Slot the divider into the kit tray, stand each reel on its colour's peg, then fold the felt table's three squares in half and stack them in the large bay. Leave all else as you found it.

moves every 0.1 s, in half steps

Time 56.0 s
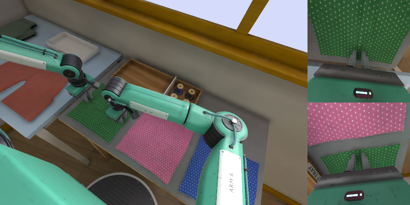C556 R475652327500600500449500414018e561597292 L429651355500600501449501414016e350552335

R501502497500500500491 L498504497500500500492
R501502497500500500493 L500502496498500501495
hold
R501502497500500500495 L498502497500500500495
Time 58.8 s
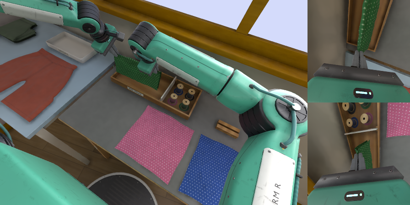C556 R513610368523589539455545423002e571564287 L466609395523589539455545423002e372530338

R555500556519500489500 L553502557519498489500
R546502548517500493500 L546504548516500491500
R533502534510498494500 L532502532510500494500
R520502519505498497500 L519502521507500496500
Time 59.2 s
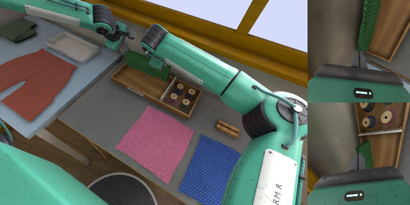C556 R523610379528583548459556428002e572565286 L476610405528583548458556428002e381530343

R508498507503500498500 L509500508
R503498501
R501498497
hold
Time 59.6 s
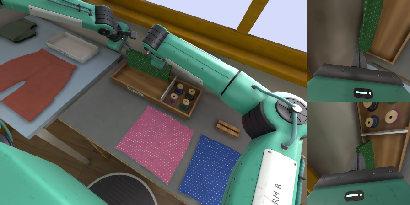C556 R524610381529582550459558429002e572565286 L477610407529582550459557429002e382530343

hold
hold
hold
hold
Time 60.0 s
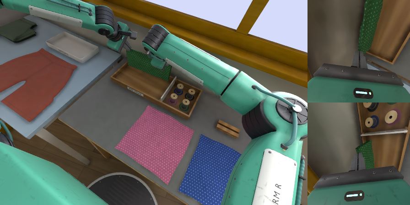C556 R524610381529582550459557429002e572565286 L477610407529582549459557429002e382530343

hold
hold
hold
R506506506 L505504509
R513516518501502502500 L512514521502502499500
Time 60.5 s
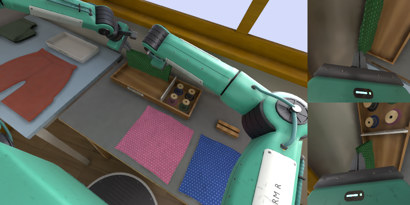C556 R524611381529582550459557429002e572566286 L477610408529582549459557429002e383530344

R517528529501504502500 L519528533
R517538529500504500500 L520538535501502502500
R505544504497502502500 L505544509496502505500
R488548475493500504500 L487546477493502504500
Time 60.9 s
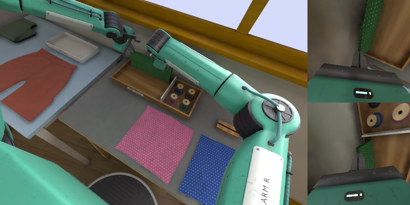C556 R527620386529583547457556429002e570571288 L480619414528583548457556429002e389534348

R479546459491500505500 L479546459493500504500e491520508
R477546456491500505500 L477544456491500505500
R478548457490500506500 L477548456490500506500
R478548457490500506500 L478548457490500506500
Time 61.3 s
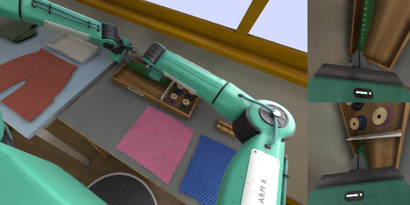C556 R522630378526587542455549425002e572576287 L475630405525587542455549426002e386537349

R478548457490500506500 L476546458490500506500
R478546457492500507500 L475546457491500505500
R478546457492500507500 L477546456492500507500
R480544461491500505500 L479542459492500507500
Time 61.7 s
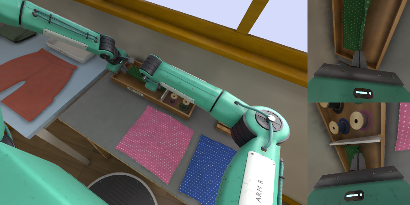C556 R517641369521591536453542422002e574582287 L470641396522591536453542423002e385540350

R485534470493500504500 L485532470493500504500
R490522478495500503500 L490522478495500503500
R495510487 L495510487
hold
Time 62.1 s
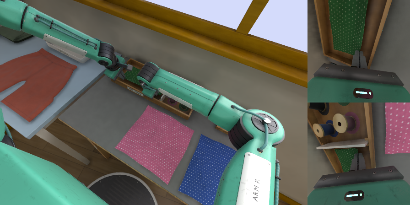C556 R514647364520593532452538421002e574585286 L468646392520593533452538421002e385541350

hold
R501498497
R501498497500500500512 L499496498500500500512
hold
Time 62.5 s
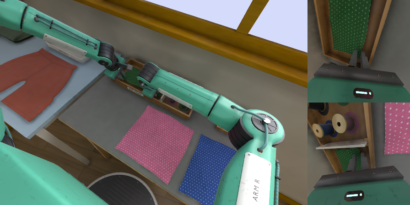C556 R514647364520593532452538421014e574585286 L468646392520593532452538421014e385541350

L501498497
hold
R501496497 L501496497
R498482492 L499486494
R494464485 L496476489
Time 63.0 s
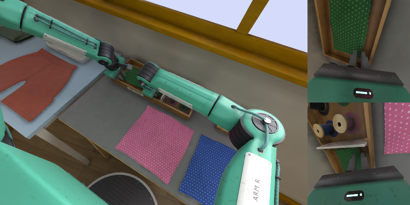C556 R514646364520593532452537421014e574584286 L468645391520593532452538421014e384541350

R494448473 L492466486
R496442461498500501500 L490460483498500501500
R512454436493500504500 L485456478497500502500
R526474413488500507500 L479456475496500505500
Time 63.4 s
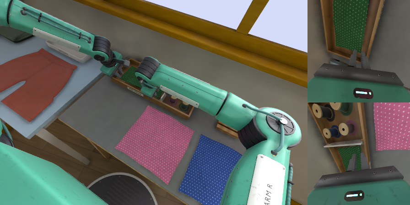C556 R514635355518594530452535420014e579579283 L465637388519593531452537420014e379537346

R537488400486502508500 L469456470492500507500
R541496395484502509500 L458456464488500507500
R542498393484500509500 L449460460484502509500
R542498393484500509500 L443464457481500511500
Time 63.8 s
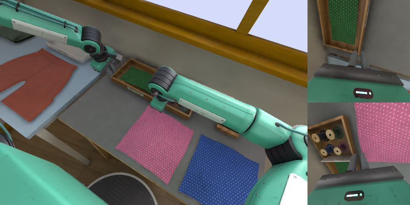C556 R522633333512597520449524417014e593579271 L456628381514596523450527418014e369535340

R542500393484500509500 L440466456480500514500
R542500393484500509500 L440466456482500513500
R544498392484500509500 L441466458482500513500
R542498393484500509500 L444468458484500512500e459514477
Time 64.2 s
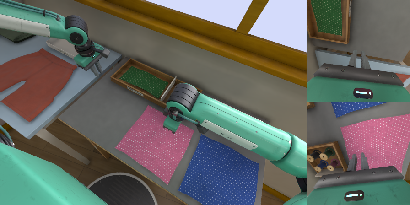C556 R531633310506599510448511415014e606581255 L443621372506599509448511415014e358536333

R539502399484500509500 L451472463485500511500
R534508411486500508500 L457476469488500507500
R521520444491500505500 L469482478493500504500
R511528475494500501500 L477488483
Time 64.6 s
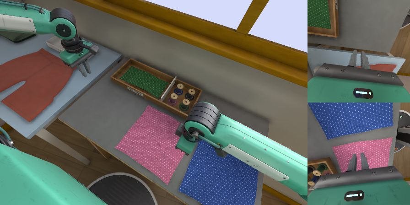C556 R538635292500600502448501415014e614583239 L434616365501600501448501415014e350539328

R503520494 L488494491499500503500
R501506497
R501500497
hold
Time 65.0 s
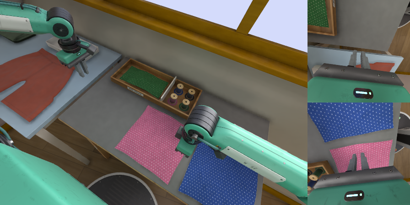C556 R539638292500600500448500415014e614585239 L432616364500600500448500415014e349540328

hold
L499498498
L496498500500498500500
L491498501499496498500
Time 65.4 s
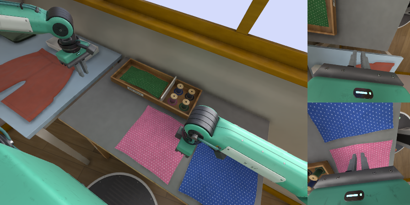C556 R539638292500600500448500415014e614585239 L432616365500600500448500414014e349540327

L486500499501494497500
L481502499501490497500e485508490
L478502499498488497500e484508488
L477504500498488497500e480514486
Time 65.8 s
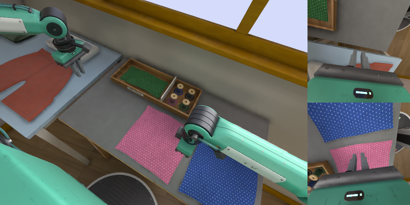C556 R539638292500600500448500415014e614585239 L427616365503600500455501411014e344543325

L474506499500486496500e477522483
L473508497499484494500e471528482
L475512496496482493500e473532485
L476516495495482491500e472538484
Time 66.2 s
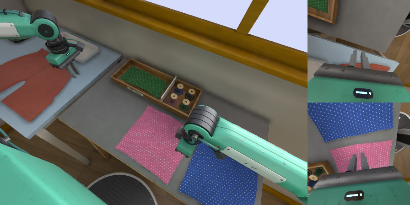C556 R538638292500600500448500415014e614585239 L421619365508600498467501406014e338550321

L480520493495482491500e472542484
L485522490495482491500e473548485
L490526487494482490500e477554488
L498528485491484489500e479560491
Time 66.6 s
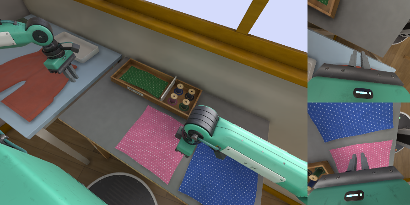C556 R538638292500600500448500415014e614585239 L419625363517598495480498402014e331562317

L506530483490486487500e483564494
L517534481490488487500e488572500
L526532478489490488500e495578507
L537534476488492486500e504584514
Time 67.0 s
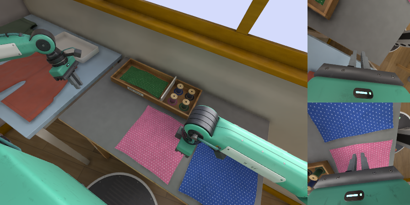C556 R538638292500600500448500415014e614585239 L423633360527595488488492401014e329576317

L548532475489494488500e512586521
L557528472489498488500e522586526
L570520469489502488500e531582533
L575520466488504491500e542576541
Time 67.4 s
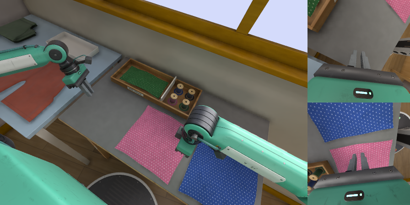C556 R538638292500600500448500415014e614585239 L435639354535592481488484402014e333594322

L581514468492506493500e550564547
L585510463493508495500e557556550
L587504459494510494500e562544552
L586498457495512496500e571532556
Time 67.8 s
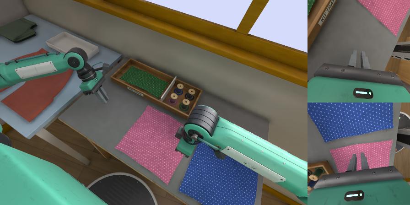C556 R539638292500600500448500415014e614585239 L456642346538588472480478404014e345605333

L584494454497514499500e578524559
L580492454501516502500e580512558
L574492453502516503500e583502556
L567490452506516506500e584490553
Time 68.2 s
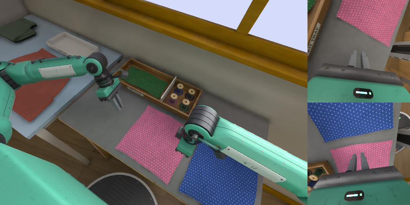C556 R539638292500600500448500415014e614585239 L473641336532589468470478407014e362608345

L561490453508516507500e584482551
Re500494500 L554490457509516508500e582472547
L545492462510516510500e577468541
L539492464512514509500e575460535
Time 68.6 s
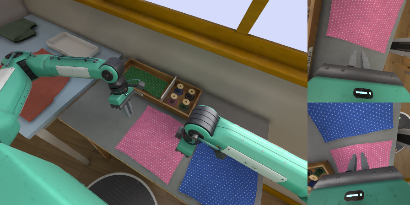C556 R539638292500600500448500415014e614584239 L485639327522594472460483410014e380603356

L531492466513512511500e571456531
L525494472515512510500e570450525
L521496476515512510500e560452521
L515496482515510510500e559452515
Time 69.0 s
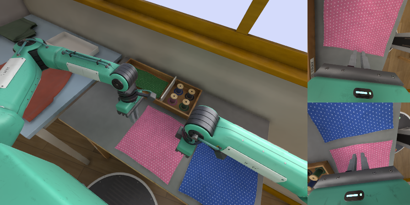C556 R539638292500600500448500415014e614584239 L491638322512598481453489412014e395592361

L511498487515506510500e554452510
L507498489517506509500e546456508
L505498493514506508500e542462506
L504498495514504508500e539464503
